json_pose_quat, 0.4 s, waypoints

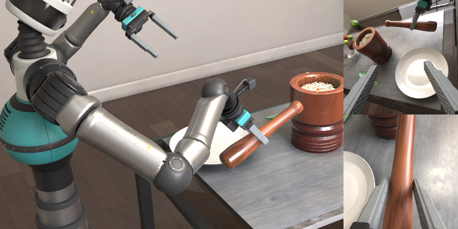R 535 -162 139, 62 15 -77, 10 -99 -11, 41. L 420 172 330, 47 -70 -54, -88 -29 -38, 80. Camera -196 -1341 878, 34 83 -43, 91 -41 -7
{"right": {"position": [0.535, -0.162, 0.139], "rotation": [0.070, -0.940, -0.029, -0.332], "gripper": 0.041}, "left": {"position": [0.420, 0.172, 0.330], "rotation": [0.120, 0.658, -0.583, 0.462], "gripper": 0.080}}

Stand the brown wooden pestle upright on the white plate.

{"right": {"position": [0.531, -0.109, 0.171], "rotation": [0.140, -0.860, -0.170, -0.460], "gripper": 0.001}, "left": {"position": [0.419, 0.172, 0.330]}}
